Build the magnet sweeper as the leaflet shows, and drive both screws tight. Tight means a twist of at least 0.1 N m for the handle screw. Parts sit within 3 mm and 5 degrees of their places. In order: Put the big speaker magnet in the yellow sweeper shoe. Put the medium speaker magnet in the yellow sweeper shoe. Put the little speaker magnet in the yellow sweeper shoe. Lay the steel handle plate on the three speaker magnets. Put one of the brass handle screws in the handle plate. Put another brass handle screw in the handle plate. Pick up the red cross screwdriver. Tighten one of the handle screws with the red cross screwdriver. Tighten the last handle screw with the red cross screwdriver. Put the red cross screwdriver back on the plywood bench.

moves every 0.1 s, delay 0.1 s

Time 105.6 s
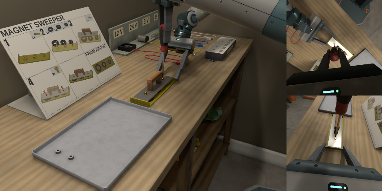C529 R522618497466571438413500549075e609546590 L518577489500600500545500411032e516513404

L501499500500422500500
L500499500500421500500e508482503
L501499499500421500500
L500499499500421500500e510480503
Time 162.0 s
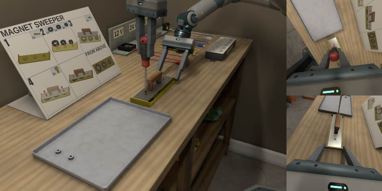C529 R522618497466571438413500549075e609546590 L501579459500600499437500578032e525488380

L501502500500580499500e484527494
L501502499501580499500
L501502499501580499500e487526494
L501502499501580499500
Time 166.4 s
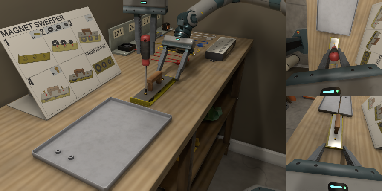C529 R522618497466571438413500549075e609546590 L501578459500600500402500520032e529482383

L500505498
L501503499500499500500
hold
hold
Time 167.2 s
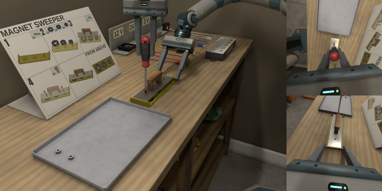C529 R522618497466571438413500549075e609546590 L501579459500600500404500527032e529482383

L500502499501577499500e479530488
L500502499501579499500
L501502500501580499500e482529492
L501502500500580499500
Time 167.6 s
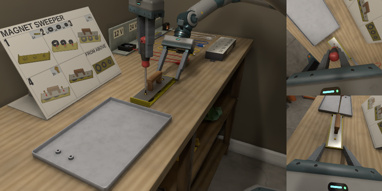C529 R522618497466571438413500549075e609546590 L501579459500600499466500594032e522492379

L501502500500580499500e485528494
L501502499501580499500
L501502499501581499500e487526495
L501502499501581499500
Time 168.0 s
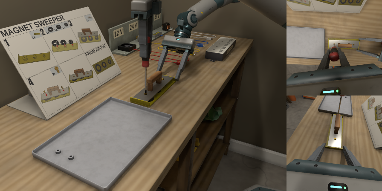C529 R522618497466571438413500549075e609546590 L501579459500600499542501591032e519498377

L501502499500580499500e489524497
L502502499500580500500
L502502499501580500500e490522497
L501502498501579500500
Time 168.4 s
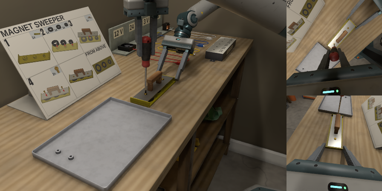C529 R522618497466571438413500549075e609546590 L501579459500600499597501524032e516505376

L501502498501578499500
L501502498500577499500e492522499
L501502498500577499500
L501502498500577500500e494518499
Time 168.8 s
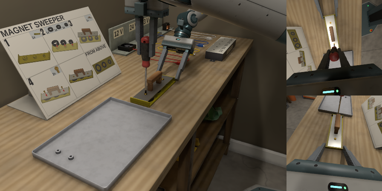C529 R522618497466571438413500549075e609546590 L501580459499600499574500433032e513512375

L501502498501577500500
L501502498501577499500e495517499
L500502498500576499500
L500499499500560499500
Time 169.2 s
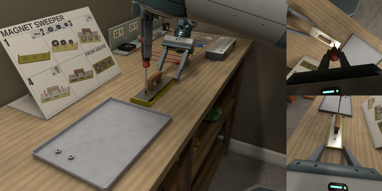C529 R522618497466571438413500549075e609546590 L501580459499600500508500400032e511516374

L501495499
L501493499501500500500e501496500
L501492499501467500500
L501494499500443500500
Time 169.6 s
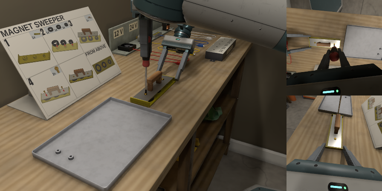C529 R522618497466571438413500549075e609546590 L501579459500600500476500403032e511518374

L501496499500432500500e504487502
L501498499500427500500e505485503
L501498500500426500500
L501499499500425500500e505485504
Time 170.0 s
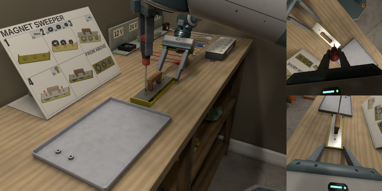C529 R522618497466571438413500549075e609546590 L501578459500600500549500413032e512513374

L500499500500424500500
L500499499500423500500e506483504
L500499499500422500500
L500499499500421500500e508481505
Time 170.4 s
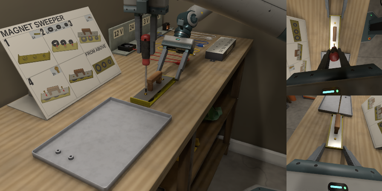C529 R522618497466571438413500549075e609546590 L501578459500600500598500480032e514508375

L500499499500421500500
L500499499500421500500
L500498498500421500500e509481506
L500499498500421500500
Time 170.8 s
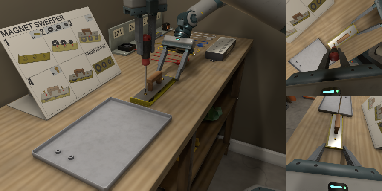C529 R522618497466571438413500549075e609546590 L501578459500600500577500563032e517502376

L500498498500421500500e511478507
L501499498500421500500
L501499498500421500500e513478509
L501499498500422500500
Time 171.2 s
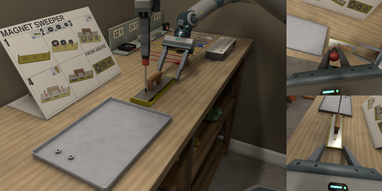C529 R522618497466571438413500549075e609546590 L501578459501600500488501599032e521493378

L501499498500422500500e516476512
L500499498500421501500
L501498498500421501500
L501499498500430501500e516479514
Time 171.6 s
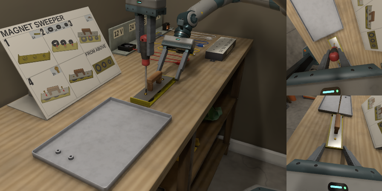C529 R522618497466571438413500549075e609546590 L501578459501600500422501563032e526487381

L501501498500453500500
L500504498
L500505499
L500505499
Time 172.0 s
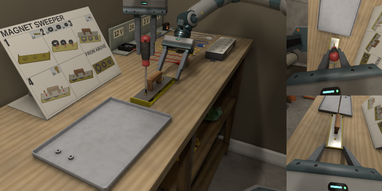C529 R522618497466571438413500549075e609546590 L501579459501600500401501516032e530481384

L501503499
hold
hold
L501502499501522500500
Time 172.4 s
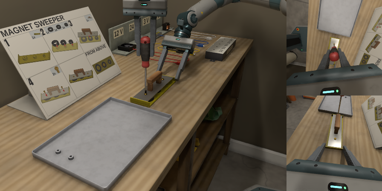C529 R522618497466571438413500549075e609546590 L501580459500600500401500515032e530481384

L501502499501544500500e480526487
L501502499501561500500
L500502499501568499500
L500502499501571499500
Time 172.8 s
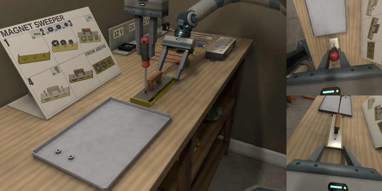C529 R522618497466571438413500549075e609546590 L501580459499600499418500558032e526486382

L500502499501571499500e482530491
L500502499501572499500
L500502499501572499500
L501502499500572499500e487525496
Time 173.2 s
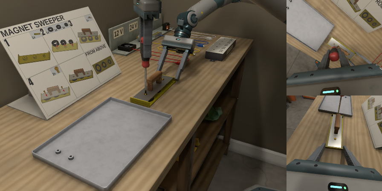C529 R522618497466571438413500549075e609546590 L501580459500600499484500599032e521495378

L501502499500571499500
L501502499500571499500e490521498
L501502499501572499500
L501502499501572499500
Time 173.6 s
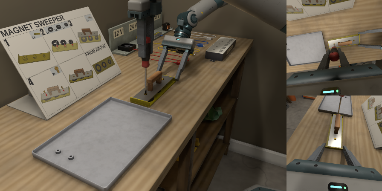C529 R522618497466571438413500549075e609546590 L501580459500600499559501580032e517501377

L502502499501572500500e491521498
L502502499501572500500
L502502499501568500500e493517499
L501502499501549499500
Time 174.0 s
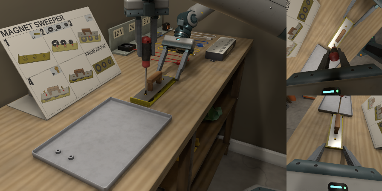C529 R522618497466571438413500549075e609546590 L501580459499600499599501513032e514507375

L501502499501528499500
hold
L501502499
hold
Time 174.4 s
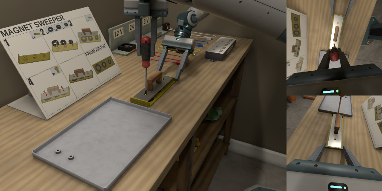C529 R522618497466571438413500549075e609546590 L501580459500600499598500481032e513510375

hold
hold
L501502499501511500500
L501502499501521500500
L501502499501528500500
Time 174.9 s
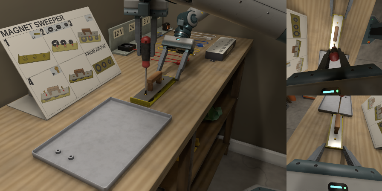C529 R522618497466571438413500549075e609546590 L501580459500600499597500478032e513510375

L500502499500531499500
L500502499500532499500e497509500
L500502499501533500500
L501502498501533500500
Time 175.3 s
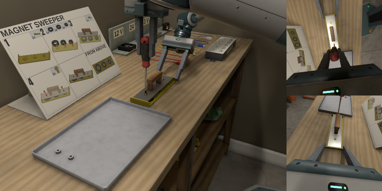C529 R522618497466571438413500549075e609546590 L501580459500600499583500444032e512513375

L501502498501533500500
L501502498501533500500
L501502499500532500500e498508501
L500502499500527500500
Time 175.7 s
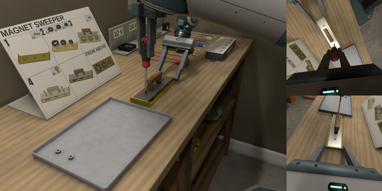C529 R522618497466571438413500549075e609546590 L501580459499600500561500421032e512515374

L500502499500520500500
L501499499500493500500
hold
hold
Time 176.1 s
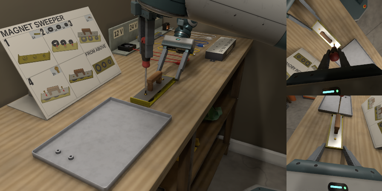C529 R522618497466571438413500549075e609546590 L501580459500600499548500412032e512515375

hold
hold
R501499499500500500512
hold
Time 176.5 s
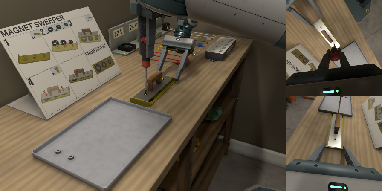C529 R522618497466571438413500549075e609546590 L501580459499600499553500415032e512515375

hold
hold
R503495503 L501496499
R507487509 L501490499
R513472517500498500500 L502477498501498500500
